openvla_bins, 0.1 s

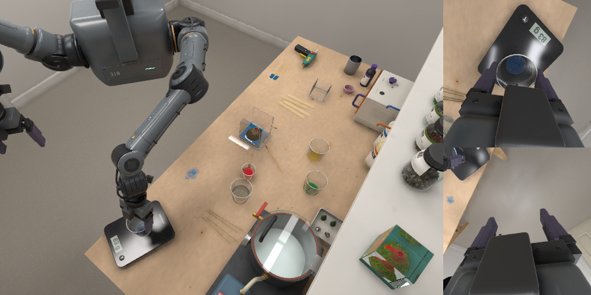R -567 -9 789, -1 56 83, -97 20 -14, 94. L -284 254 953, -13 72 68, -87 -41 27, 79. Base. Camera 1032, 1 -56 -83

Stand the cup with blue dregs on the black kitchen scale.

128 128 128 128 128 128 255 128 128 128 128 128 128 255 128 128 128
